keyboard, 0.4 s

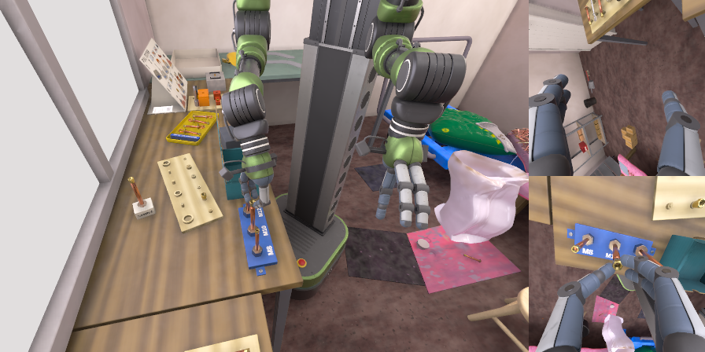R -18 455 431, -7 100 4, -51 -7 86, 10, tips 0 -11 145, 12 13 146, -12 18 146. L 241 344 293, -13 71 -70, 13 71 69, 126, tips 0 75 145, 12 -74 147, -12 -74 147. Base. Camera 601, 1 65 76, 100 -1 0

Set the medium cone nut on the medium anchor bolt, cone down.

R> w2 q5 thumb 0 -3 0 index 0 4 1
